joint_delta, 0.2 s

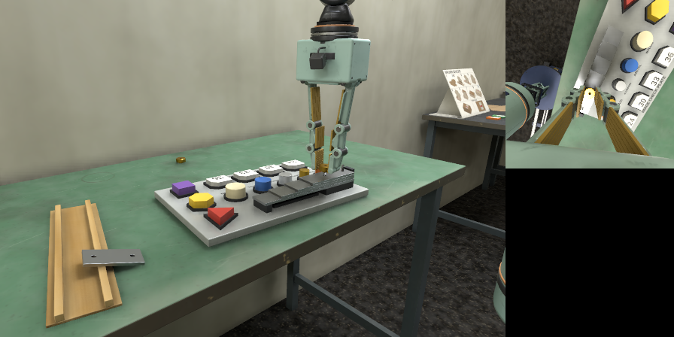R joints 54 25 136 0 19 -66, 330 -412 940, 0 0 -100, 20 -98 0, 27. Torso joints 107. Base. Camera 891 66 1153, -58 -76 -31, -79 61 0

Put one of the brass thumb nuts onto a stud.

R500502499500500499487
